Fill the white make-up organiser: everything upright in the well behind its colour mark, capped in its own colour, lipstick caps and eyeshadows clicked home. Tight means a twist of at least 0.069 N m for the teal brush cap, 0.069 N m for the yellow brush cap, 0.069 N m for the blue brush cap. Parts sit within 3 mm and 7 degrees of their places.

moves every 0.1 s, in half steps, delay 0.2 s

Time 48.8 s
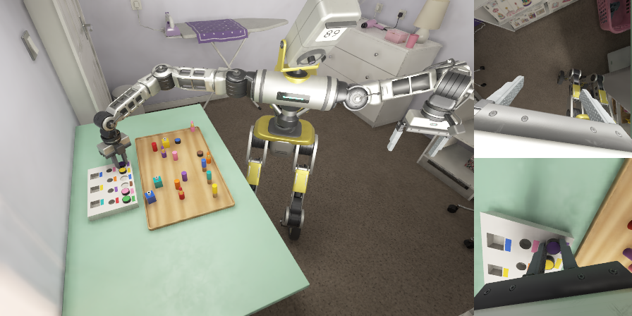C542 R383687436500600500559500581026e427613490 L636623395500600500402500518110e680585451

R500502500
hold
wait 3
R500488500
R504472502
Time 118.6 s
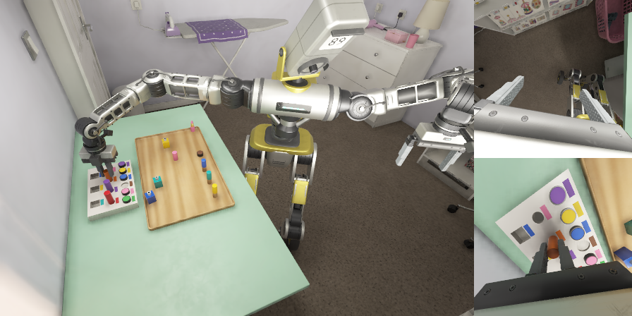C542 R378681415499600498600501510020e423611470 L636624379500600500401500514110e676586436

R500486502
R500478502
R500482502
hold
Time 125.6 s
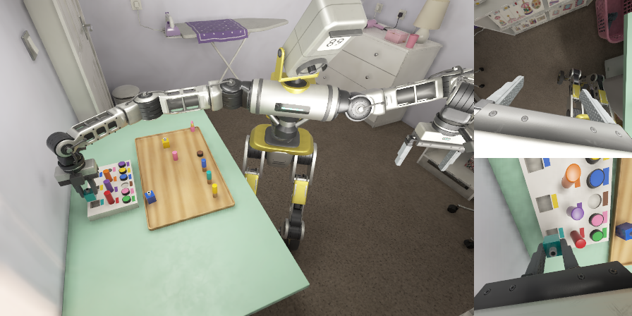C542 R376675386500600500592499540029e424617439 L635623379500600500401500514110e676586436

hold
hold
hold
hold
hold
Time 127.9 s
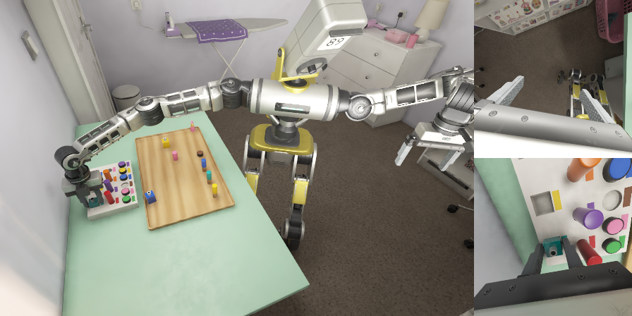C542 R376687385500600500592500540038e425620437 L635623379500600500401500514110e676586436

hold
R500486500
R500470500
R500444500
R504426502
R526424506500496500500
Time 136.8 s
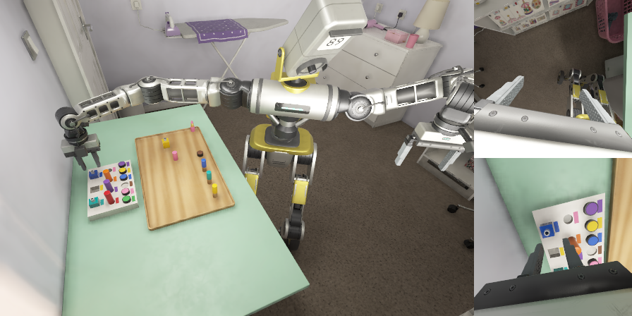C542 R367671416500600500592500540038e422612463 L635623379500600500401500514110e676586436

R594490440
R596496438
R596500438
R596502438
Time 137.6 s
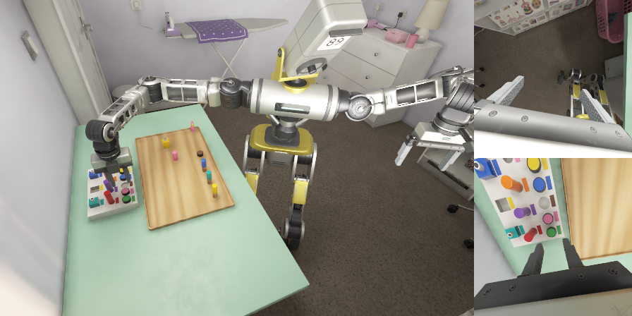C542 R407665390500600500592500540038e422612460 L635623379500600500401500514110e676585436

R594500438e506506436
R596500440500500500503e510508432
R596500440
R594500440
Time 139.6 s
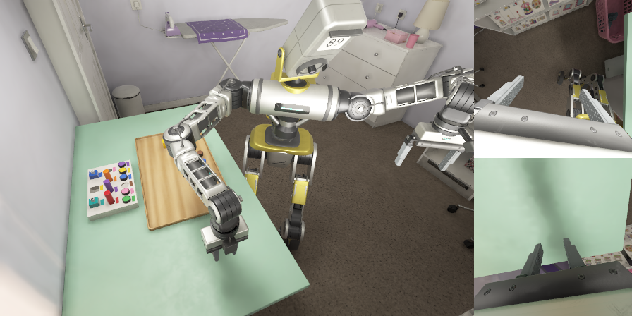C542 R496669331500600500592500540041e460618393 L635623379500600500401500514110e676586436

B497500497
B490500488
B481500476
R498498504 B471501463
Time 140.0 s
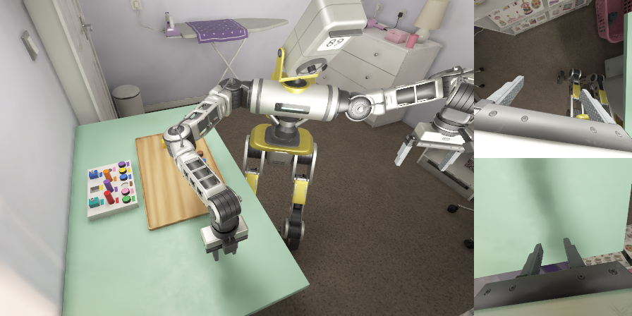C542 R496669332500600500592500540041e460618394 L635624379500600500401500515110e676586436

L498498500 B461502452
B453503442
R500498502 B448503434
B444503428
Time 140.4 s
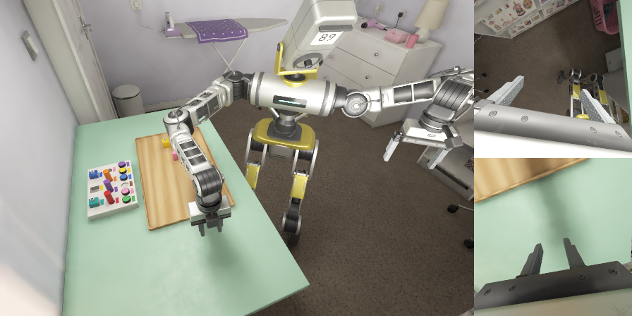C542 R483669353500600500596500528041e455618415 L627624383500600500404500527110e675585435

R498500500 B440504425
L500500500 B439505423
B439505424
B442504427
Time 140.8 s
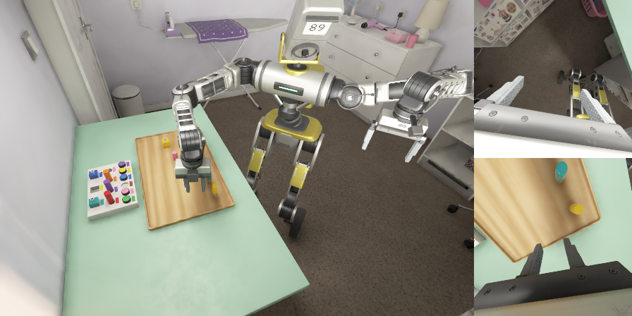C542 R467669395500600500600500507041e453618460 L614623393500600500412500547110e672585434

B446503432
B452503438
L500502500 B459502447
R502500498 B467501458
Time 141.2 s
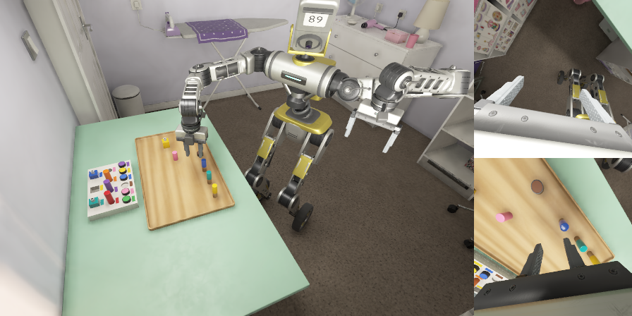C542 R461669439500600500599500486041e461618506 L604623406500600500424500565110e669585433

B477501471
L500500498 B487501483
R500502494 L502502496
hold
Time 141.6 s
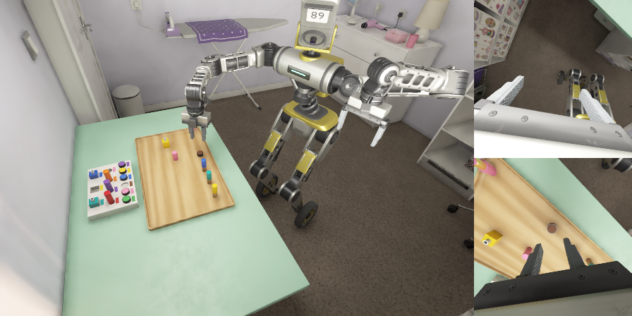C542 R462669462500600500597500474041e471618532 L600623413500600500431500573110e667585432

L500500500
hold
hold
hold
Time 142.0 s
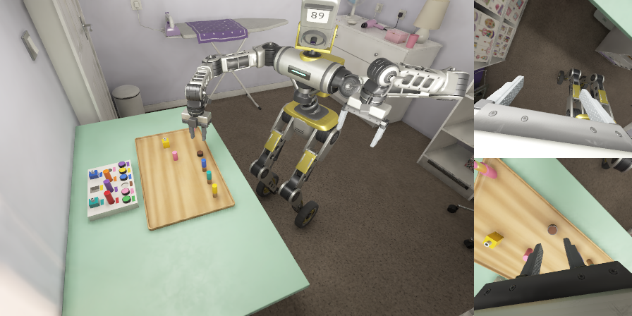C542 R461669462500600500597500474041e472618533 L600624413500600500432500573110e668586432

R502510504
R502522506
R500530506
R500530502
R500518500
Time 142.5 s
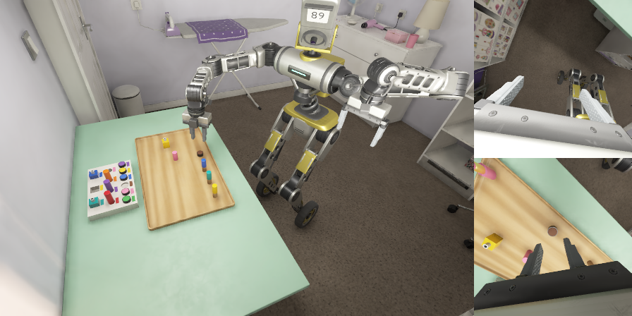C542 R462671463500600500597500474041e472619534 L600623413500600500432500573110e668586432

R500506500
hold
hold
hold
hold
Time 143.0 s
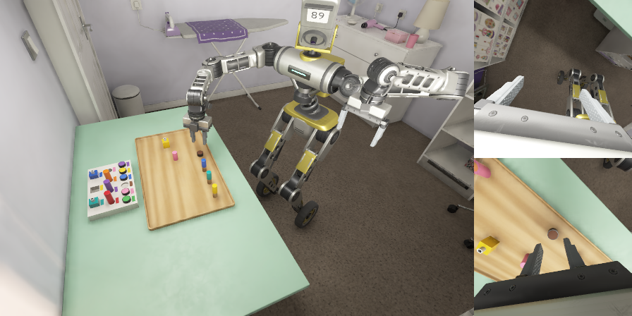C542 R462675463500600500597500474041e472621535 L600624413500600500432500573110e668586432

hold
hold
hold
R498500498
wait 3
R500508500
R500518498
R500534498
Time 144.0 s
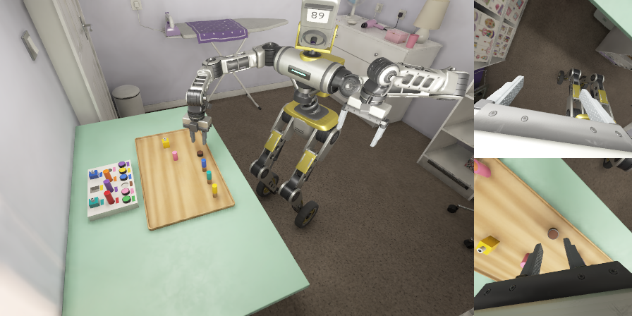C542 R461675463500600500597500474041e472621534 L600623413500600500432500573110e668586432

R500546498
R500554500
R500552500
R500540500
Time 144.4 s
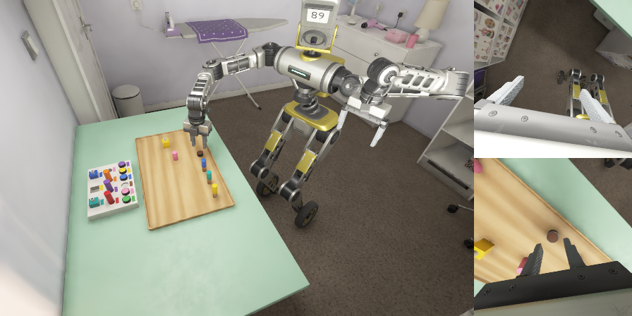C542 R461682463500600500597500474041e473624534 L600624413500600500432500573110e668586432

R498526500
hold
R500502500
hold
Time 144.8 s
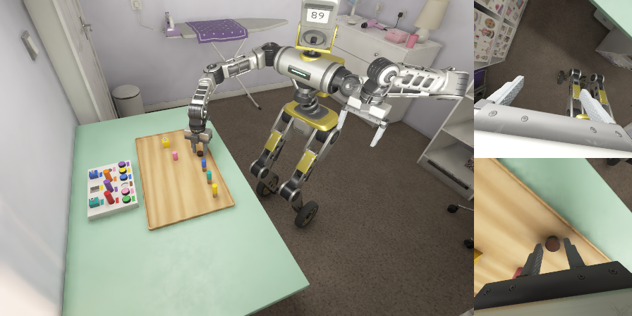C542 R461691463500600500597500474041e474628533 L600623413500600500432500573110e668586432

R500500500500500500460
hold
hold
hold
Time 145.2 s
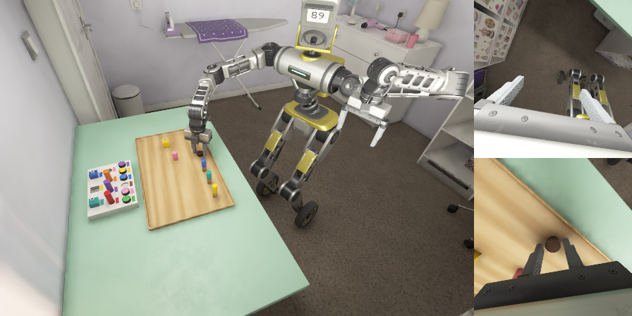C542 R461691463500600500597500474028e474628533 L600623413500600500432500573110e668586432

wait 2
R500484500
R498464504
R485440519
R472426538500502500500
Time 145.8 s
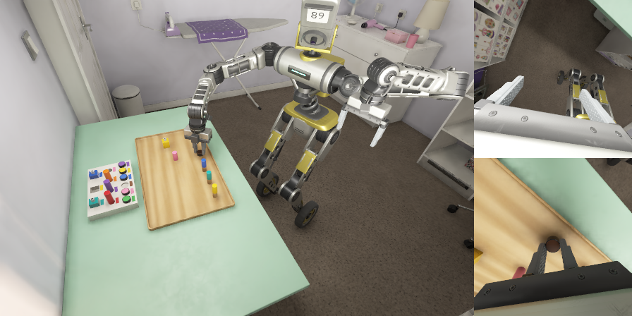C542 R461689463500600500597500474027e474628533 L600624413500600500432500573110e668586432

R456428557500504498500
R446440571
R439454580500502500500
R437466584500502500500
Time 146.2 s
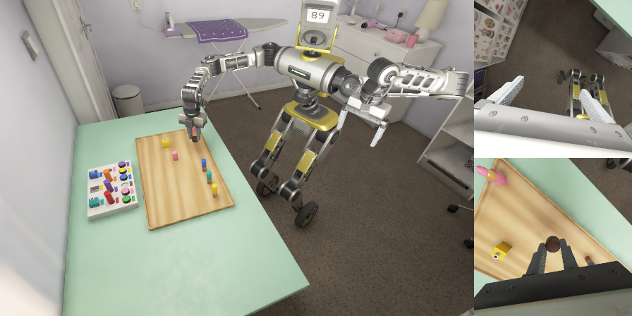C542 R454674472500600500596500472027e470621541 L600624413500600500432500573110e668586432

R435476586500504500500
R433486588
R430492590502502500500
R430496590502504500500
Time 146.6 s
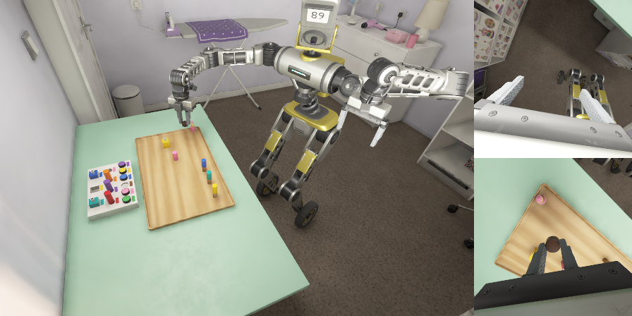C542 R441667491500600499596500470027e467618556 L600624413500600500432500573110e668586432

R433500588500504500500
R432502590
R430502590500502500500
R431500588500504500500
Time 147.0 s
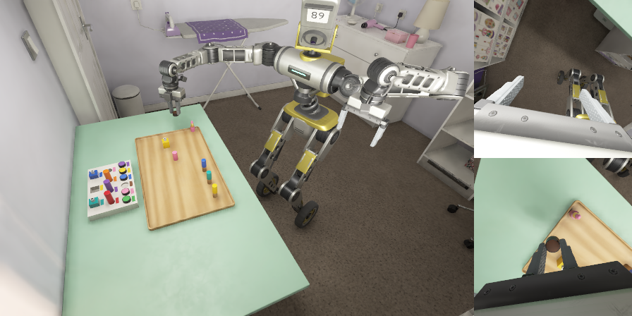C542 R426667510500600500595500468027e467617568 L600624413500600500432500573110e668586432

R435500584
R439500578500502502500
R454500561502502502500
R470500540
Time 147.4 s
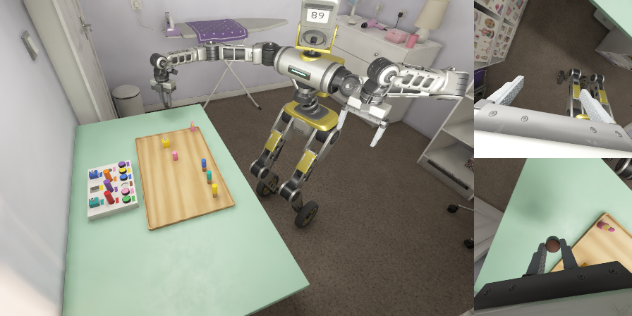C542 R412667529501600499594499467027e468616574 L600623413500600500432500573110e668586432

R485500517
R496500506
hold
hold
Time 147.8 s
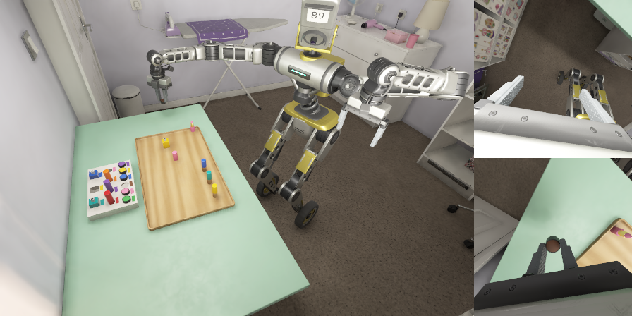C542 R406667536500600500594500466027e468616574 L600623413500600500432500573110e668586432

B501500501
B506500508
R500500498 B516500521
B528501537
R498502494 L500502498 B539502550
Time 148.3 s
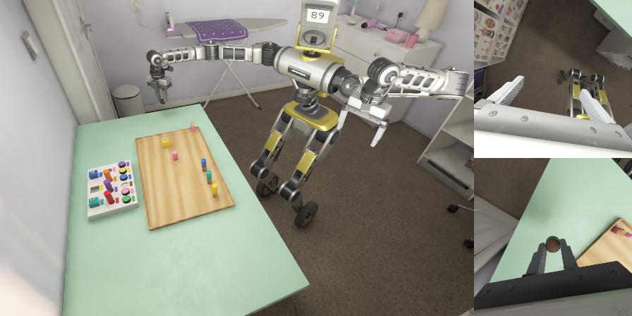C542 R406667535500600500594500467027e467616573 L601623413500600500431500573110e668586432

R500500494 B547503561
B552503568
R500500498 B554503572
B554503572
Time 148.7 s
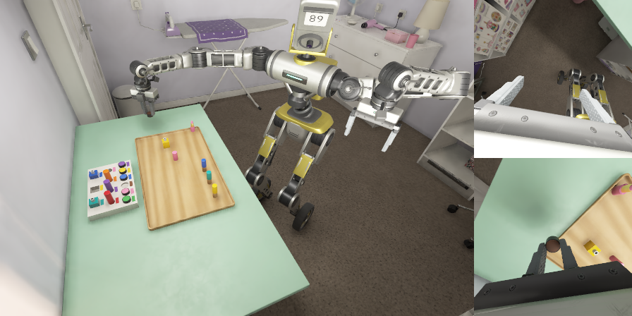C542 R397667498500600500598500480027e452616544 L606623405500600500422500562110e670586433

L502500500 B552504569
B547503562
B539502551
B529501538
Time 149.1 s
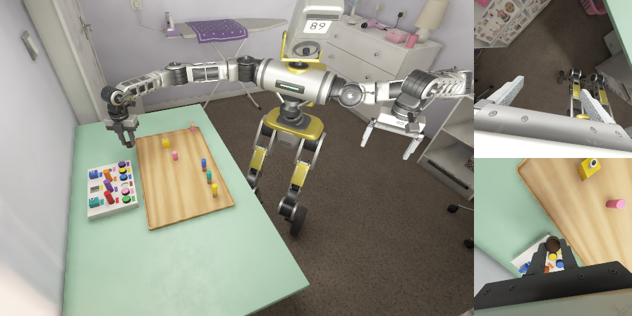C542 R392667440500600500600500501027e436616497 L617623394500600500410500544110e674586435

L500498502 B517501524
R500498504 L500500500
R498498506 L498500502
L498498502
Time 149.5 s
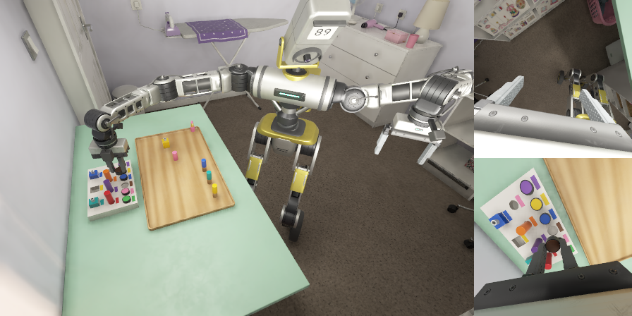C542 R396667407500600501599500514027e432616469 L624624388500600500406500533110e675586437

hold
hold
hold
hold
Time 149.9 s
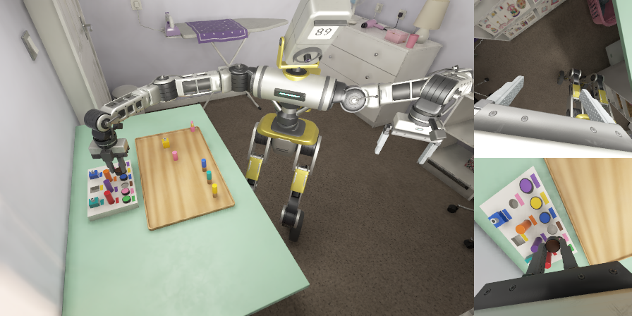C542 R396667407500600500599500514027e432616469 L624623389500600500406500533110e675586437

R500514502
R500530506
R498554506
R498572502
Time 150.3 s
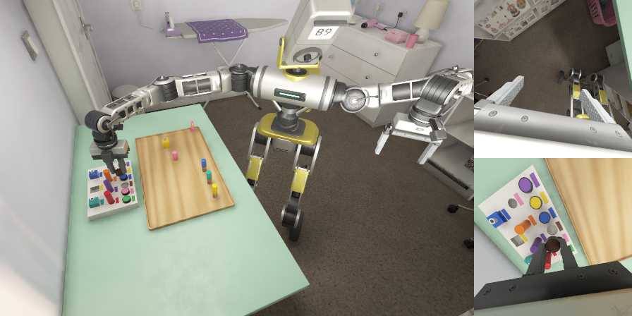C542 R396669408500600500599500514027e432616469 L624623388500600500406500533110e675586437

R500566500
R500544500
R500520500
R500506500
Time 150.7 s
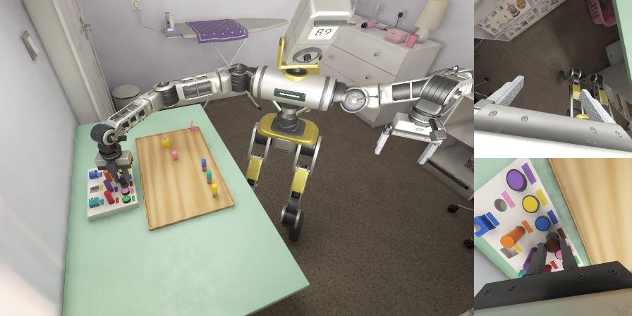C542 R395682408500600500599500514027e433621470 L624623388500600500406500533110e675586437

hold
hold
R500500500
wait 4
R500500502
hold
hold
hold
